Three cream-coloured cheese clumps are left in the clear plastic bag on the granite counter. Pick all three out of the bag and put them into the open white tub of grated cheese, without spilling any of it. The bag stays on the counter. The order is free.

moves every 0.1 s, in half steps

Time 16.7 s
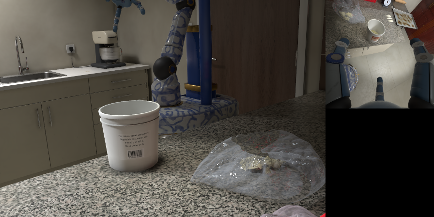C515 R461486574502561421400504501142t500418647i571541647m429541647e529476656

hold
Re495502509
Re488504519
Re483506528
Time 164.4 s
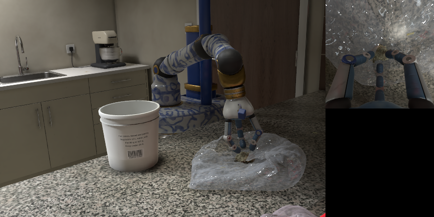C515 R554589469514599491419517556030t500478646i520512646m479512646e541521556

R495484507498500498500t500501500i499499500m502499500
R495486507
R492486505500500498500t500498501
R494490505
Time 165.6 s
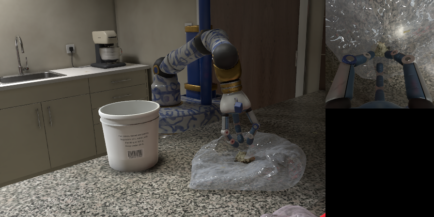C515 R553585470516598490419519556028t500478647i519511647m481511647e542517558

hold
hold
hold
hold
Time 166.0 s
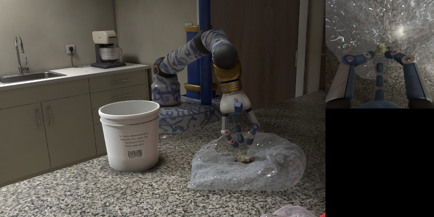C515 R553585470516598490419519556028t500478647i519511647m481511647e542517558

hold
hold
hold
hold
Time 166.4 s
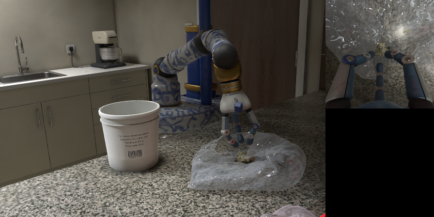C515 R553585470516598490419519556028t500478647i519511647m481511647e542517558

hold
hold
hold
hold
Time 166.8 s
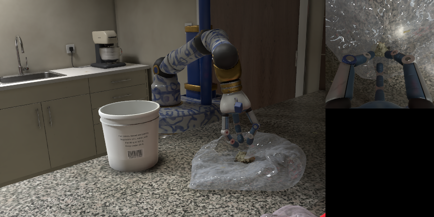C515 R553585470516598490419519556028t500478647i519511647m481511647e542517558

hold
hold
hold
hold
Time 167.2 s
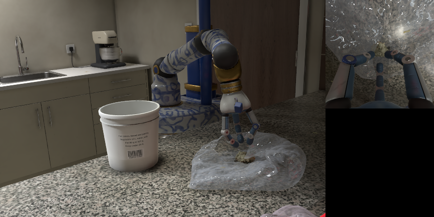C515 R553585470516598490419519556028t500478647i519511647m481511647e542517558

hold
hold
hold
hold
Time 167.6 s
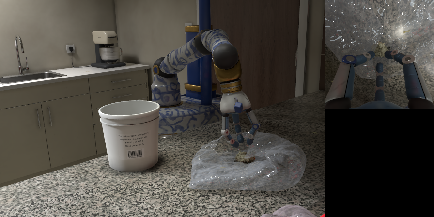C515 R553585470516598490419519556028t500478647i519511647m481511647e542517558

hold
hold
hold
hold
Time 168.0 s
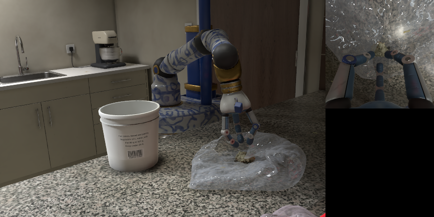C515 R553585470516598490419519556028t500478647i519511647m481511647e542517558

hold
hold
hold
hold
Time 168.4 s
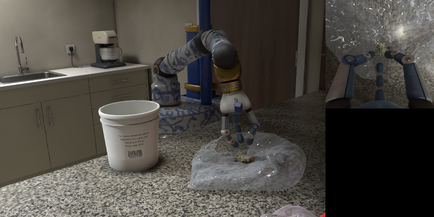C515 R553585470516598490419519556028t500478647i519511647m481511647e542517558

hold
hold
hold
hold
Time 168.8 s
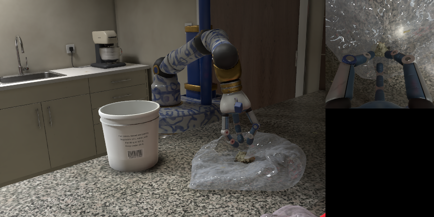C515 R553585470516598490419519556028t500478647i519511647m481511647e542517558

hold
hold
hold
hold
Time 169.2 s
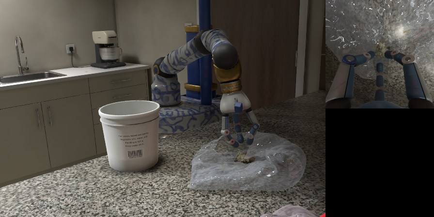C515 R553585470516598490419519556028t500478647i519511647m481511647e542517558

R498496502495502494500
R494494505491502487500
R489496509486502479500e512460533
R485500512483504476500
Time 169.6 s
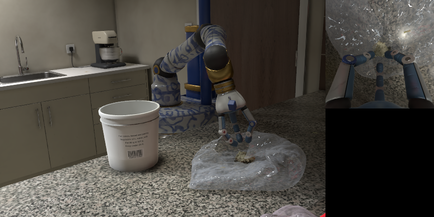C515 R552585471526595482423532555028t500478647i519511647m481511647e543512562

R485504512486504479500
R489506511488504485500e502476518
R495506507
hold
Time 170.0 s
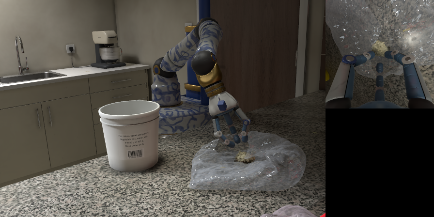C515 R550586473534591475428542555028t500478647i519511647m481511647e543506566

hold
R500500500500500500500
hold
hold
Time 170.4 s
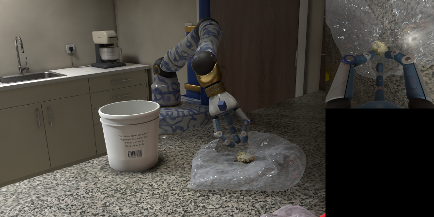C515 R550586473534591475428542555028t500478647i519511647m481511647e543506566

hold
hold
hold
hold
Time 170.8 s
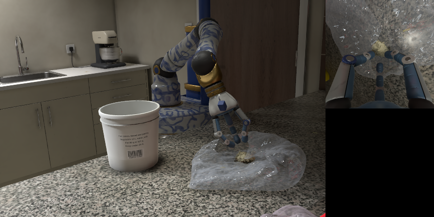C515 R550586473534591475428542555028t500478647i519511647m481511647e543506566

hold
hold
hold
hold
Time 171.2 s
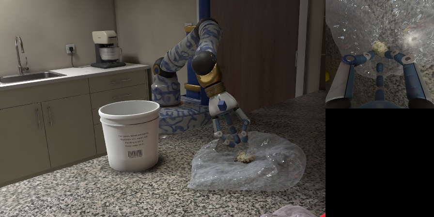C515 R550586473534591475428542555028t500478647i519511647m481511647e543506566

hold
hold
hold
hold
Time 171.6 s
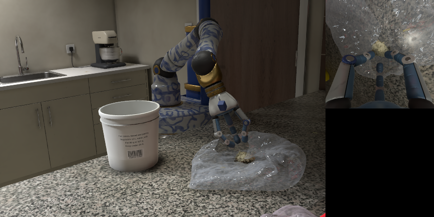C515 R550586473534591475428542555028t500478647i519511647m481511647e543506566

hold
hold
hold
hold
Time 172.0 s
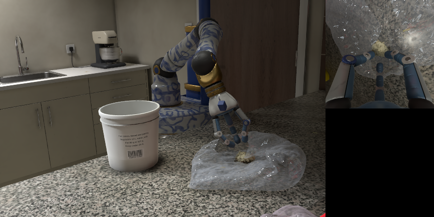C515 R550586473534591475428542555028t500478647i519511647m481511647e543506566

hold
hold
hold
hold
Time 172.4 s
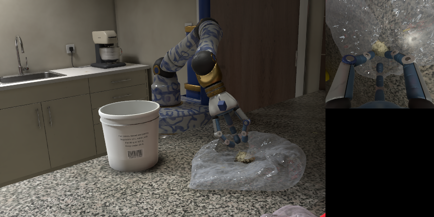C515 R550586473534591475428542555028t500478647i519511647m481511647e543506566

hold
hold
hold
hold
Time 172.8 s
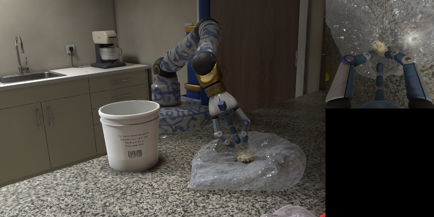C515 R550586473534591475428542555028t500478647i519511647m481511647e543506566

hold
hold
hold
hold
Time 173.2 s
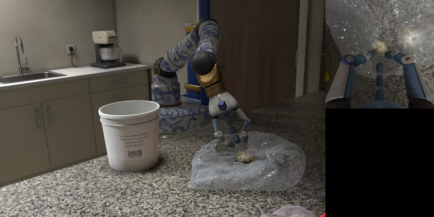C515 R550586473534591475428542555028t500478647i519511647m481511647e543506566

hold
hold
hold
hold
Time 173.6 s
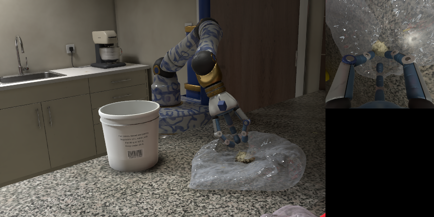C515 R550586473534591475428542555028t500478647i519511647m481511647e543506566

hold
hold
hold
R500506500500500502500
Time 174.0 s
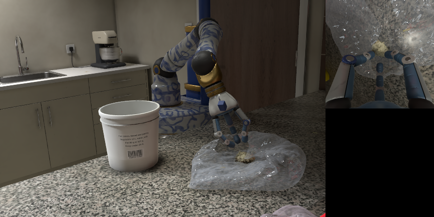C515 R550586473534591475428542555028t500478647i519511647m481511647e543506566

R502514500502500504500
R504522498505500506500
R504526498505500506500
R504526500505500506500
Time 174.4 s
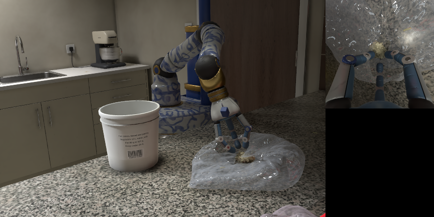C515 R551591472531593478426538556028t500478647i519511647m481511647e545510564

R502518500
R500510500502500502500
hold
hold
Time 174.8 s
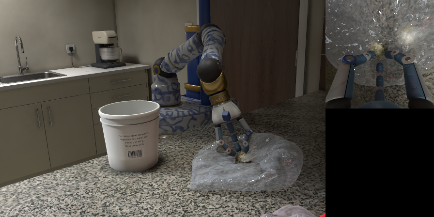C515 R551593472529593479426536556028t500478647i519511647m481511647e545512563

hold
hold
hold
hold
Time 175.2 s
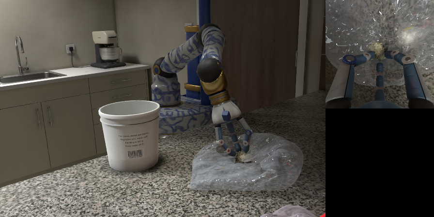C515 R551593472529593479426536556028t500478647i519511647m481511647e545512564

hold
hold
hold
hold
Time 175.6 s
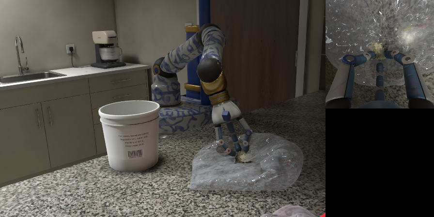C515 R551593472529593479426536556028t500478647i519511647m481511647e545512564

hold
hold
hold
hold
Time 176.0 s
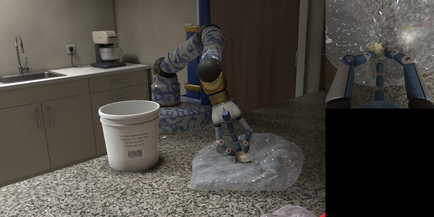C515 R551593472529593479426536556028t500478647i519511647m481511647e545512564

hold
hold
hold
hold
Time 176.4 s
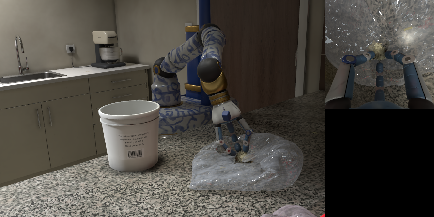C515 R551593472529593479426536556028t500478647i519511647m481511647e545512564

hold
hold
hold
hold
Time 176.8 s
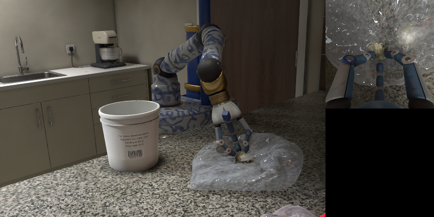C515 R551593472529593479426536556028t500478647i519511647m481511647e545512564

hold
hold
hold
hold
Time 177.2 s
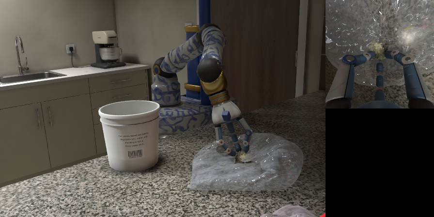C515 R551593472529593479426536556028t500478647i519511647m481511647e545512564

hold
hold
hold
hold
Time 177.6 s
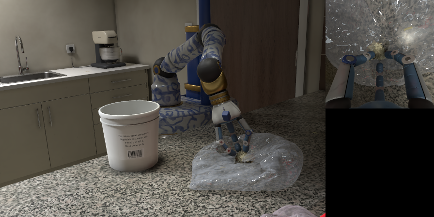C515 R551593472529593479426536556028t500478647i519511647m481511647e545512564

hold
hold
hold
hold
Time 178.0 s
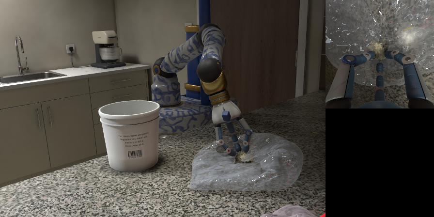C515 R551593472529593479426536556028t500478647i519511647m481511647e545512564

hold
hold
hold
hold
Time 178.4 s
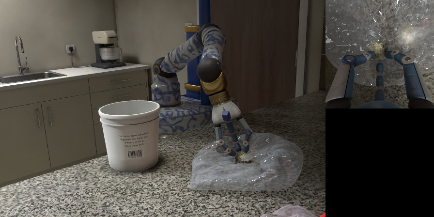C515 R551593472529593479426536556028t500478647i519511647m481511647e545512564

hold
hold
hold
hold
